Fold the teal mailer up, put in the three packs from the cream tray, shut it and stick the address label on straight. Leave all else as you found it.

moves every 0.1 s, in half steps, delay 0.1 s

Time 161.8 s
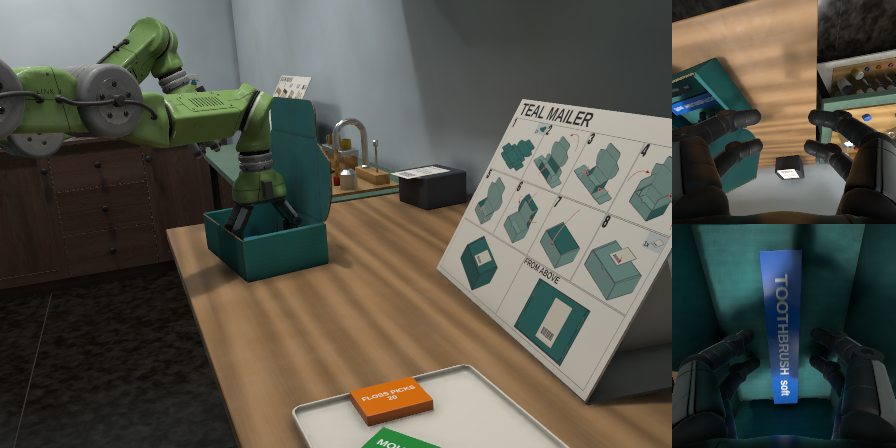C516 R458587530501600500589499546073t518454646i518544646m482545647r482455646e414512466 L427550585534594504488500599046t519531631i518469630m482469630r482531630e358526531

Rr500480498
Rr500495500
Rr500504501
Rt500499501r500508502
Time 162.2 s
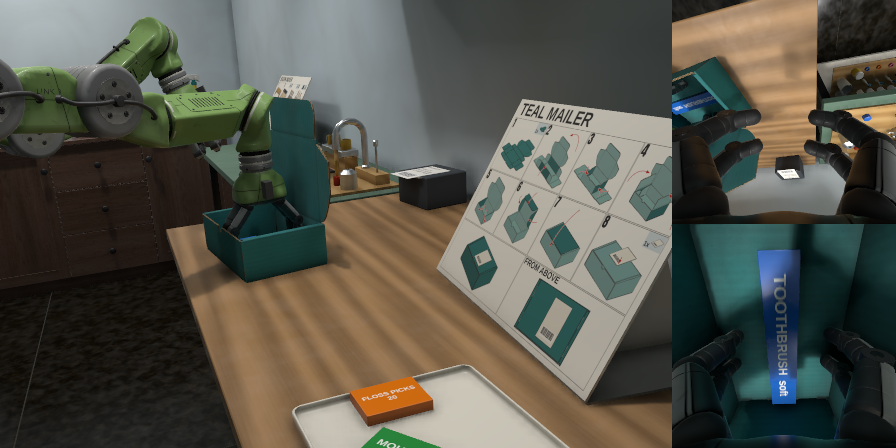C516 R458587530501600500589499546089t518448646i518552646m482552647r482440645e414512466 L427550585534594504488500599046t519531631i518469630m482469630r482531630e358526531

hold
Rr500505501
Rr500505500
R498480498
R496442498
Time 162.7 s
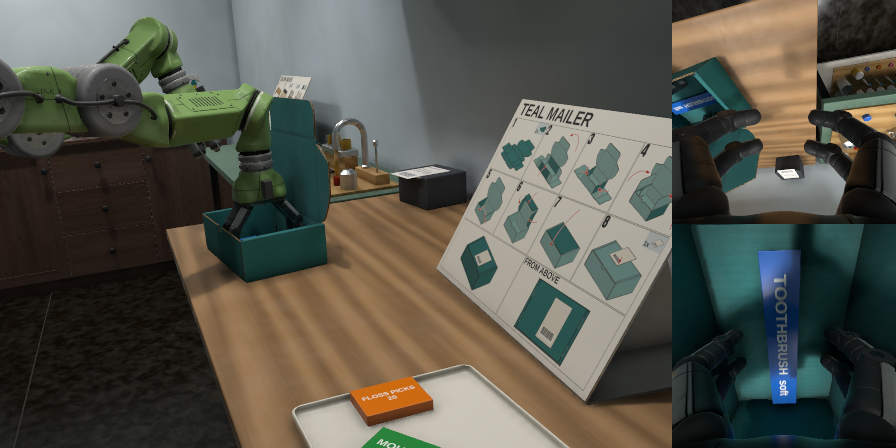C516 R458587530501600500589499546090t518447647i518552646m482553647r482445646e414512466 L427550585534594504488500599046t519531631i518469630m482469630r482531630e358526531

R495406490r500500501
R495384480r500499500
R507402450r500499500
R531448408
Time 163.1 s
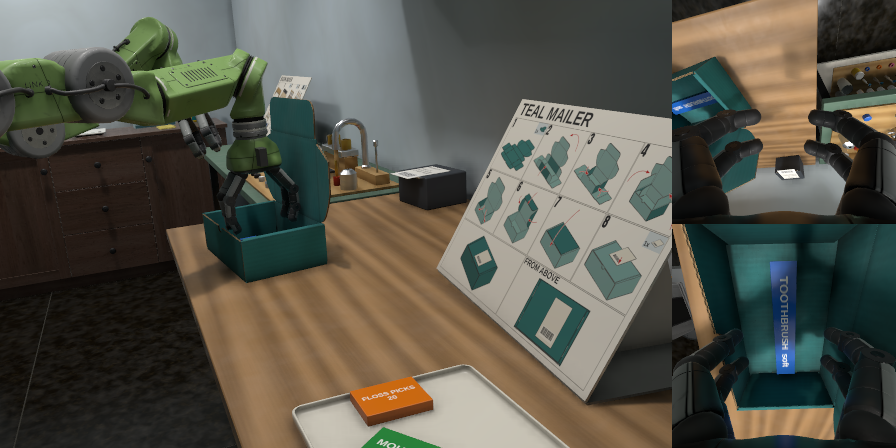C516 R457566527502600501589498546090t518447647i518553646m482553647r482447647e412504461 L427550585534594504488500599046t519531631i518469630m482469630r482531630e358526531

R547482379e498520436 Le502498502
R553492371
R551494371
R551492373
